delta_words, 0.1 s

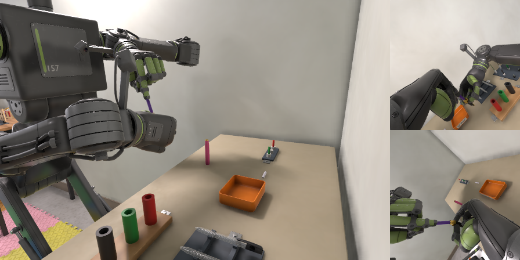R -106 115 501, -34 12 93, 90 34 29, 0, tips 12 37 105, 19 56 108, 6 45 63, -10 43 56, -22 41 51. L -112 55 507, 27 89 -37, -57 45 69, 0, tips 21 -44 80, 17 -47 124, 6 -44 74, -10 -40 67, -23 -39 60. Base. Camera 1087, -1 27 96, 100 4 0

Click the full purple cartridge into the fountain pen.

R up 2 tipright 1t505515491i504483489m500499500r500500500l501499500 L right 1 down 2 tipaway 0t500500500i498491502m500500500r500500500l500501500 B500500500
